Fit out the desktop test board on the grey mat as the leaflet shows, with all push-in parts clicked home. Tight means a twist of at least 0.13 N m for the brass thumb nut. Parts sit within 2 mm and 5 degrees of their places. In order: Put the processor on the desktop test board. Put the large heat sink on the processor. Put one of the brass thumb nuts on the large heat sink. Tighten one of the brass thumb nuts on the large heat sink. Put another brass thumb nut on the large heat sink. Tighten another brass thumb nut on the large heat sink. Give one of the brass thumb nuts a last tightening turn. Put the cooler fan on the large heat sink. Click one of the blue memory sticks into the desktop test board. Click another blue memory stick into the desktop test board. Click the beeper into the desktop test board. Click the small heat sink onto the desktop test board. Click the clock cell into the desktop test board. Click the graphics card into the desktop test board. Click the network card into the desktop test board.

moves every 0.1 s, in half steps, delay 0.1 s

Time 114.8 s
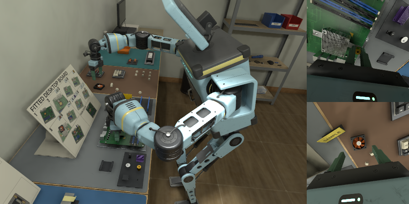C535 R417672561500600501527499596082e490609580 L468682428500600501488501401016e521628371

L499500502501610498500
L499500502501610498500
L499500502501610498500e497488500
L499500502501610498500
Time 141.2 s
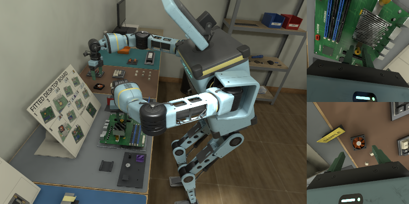C535 R416671561500600500527499596082e490609580 L470682458500600501406500467026e508618390

L500502500500390500500
L500498500499390502500
L500498500500392500500
L500500500500390500500e501502498
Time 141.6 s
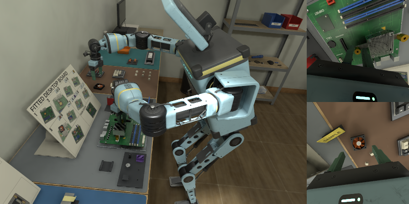C535 R417672561500600501527499596082e490609580 L470682458500600501461501408026e508619390

L500502500500390500500
L500500500500390500500
L500500500500392500500
L500500500499390502500e500502500
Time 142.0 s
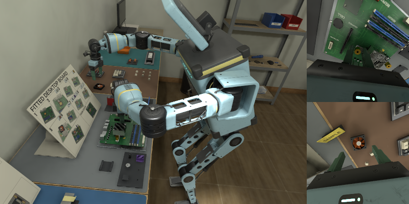C535 R417672561500600501527499596082e490609580 L470682457500600501541501409026e508621390

L500500500500390500500
L500500500500392500500
L500500500500390500500e503506500
L500500500499390502500
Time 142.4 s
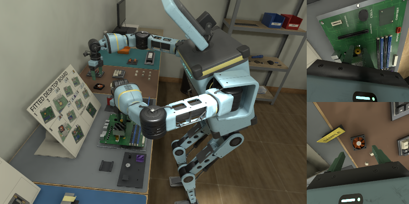C535 R417672561500600501527499596082e490609580 L470682457500600501595500469026e508622390

L500500500499406502475
L502502501500482500500
L500500500500566500500e498492499
L500500500500604500500
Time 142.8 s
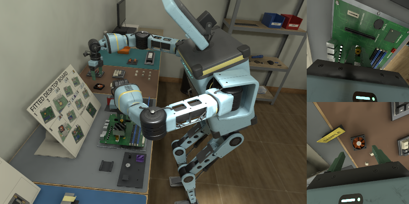C535 R416672561500600501527499596082e490609580 L470682457500600500599500484016e508622390

L500500500501608498500
L500500500501610498500e498490499
L500500500501610498500
L502500501501610498500
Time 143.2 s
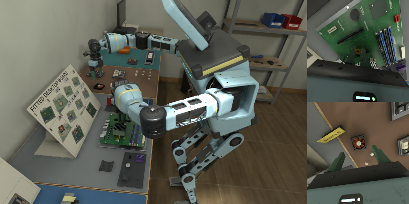C535 R417672561500600501527499596082e490609580 L470682458500600501555501416016e508620390

L502500501501610498500e500490500
L503500500500610497500
L501500498498610499500
L501500498498608499500e499494502
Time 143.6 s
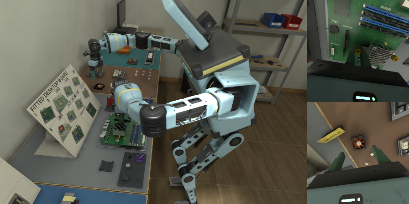C535 R416672561500600500527499596082e490609580 L470682458499600501476501403016e508619390

L501500498498610499500
L501500498498610499500
L501500498498610499500e498494503
L501500498498608499500
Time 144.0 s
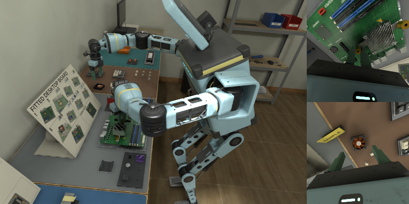C535 R417672561500600501527499596082e490609580 L470682458499600502408500461016e508618390

L500500497498610499500e499490502
L500500497498610499500
L500500497498610499500
L500500497497610500500e499492502
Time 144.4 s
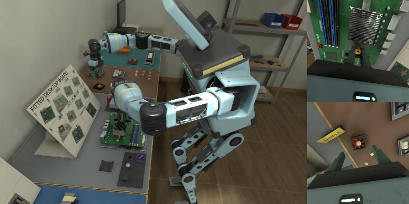C535 R417672561500600500527499596082e490609580 L470682458500600502405499532016e508617390

L500500497497610500500
L500500497497610500500
L500500497497610500500e499494502
L498500499498610499500
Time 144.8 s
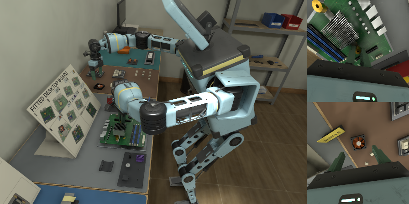C535 R417672561500600501527499596082e490609580 L470682458500600501469499595016e508616390

L498500499500610500500
L498500499500610500500e499492502
L498500499500610500500
L498500499500612500500
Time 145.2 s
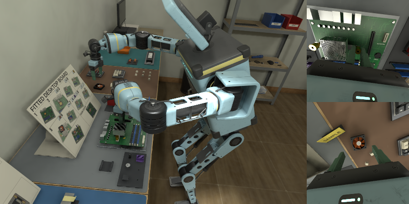C535 R417672561500600501527499596082e490609580 L470682458500600501540499592016e508615391

L498500499500604500500e499494502
L498500499500564500500
L498500499500522500500
hold
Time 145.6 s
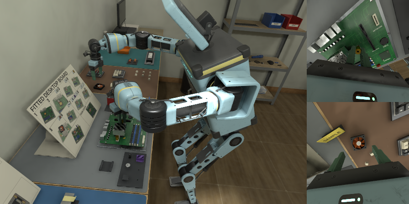C535 R417672561500600501527499596082e490609580 L470682458500600501578499562016e507614390

hold
L499500502500454500510
L499500502500408500500
L500500500500392500500e499500502
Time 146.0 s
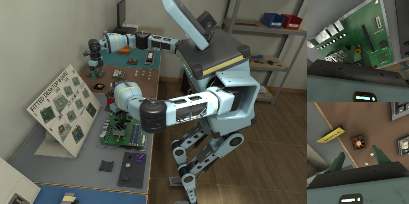C535 R416672561500600501527499596082e490609580 L470682458500600501545499589026e508615391

L500500500500392500500
L500500500499392502500
L500500500500390500500
L500500500500390500500e500500500
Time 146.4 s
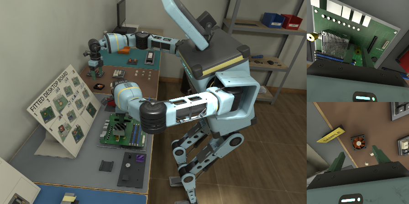C535 R417672561500600501527499596082e490609580 L470682458500600501475499597026e508616390

L500500500500390500500
L500500500500390500500
L500500500500390500500e500502500
L500500500500390500500
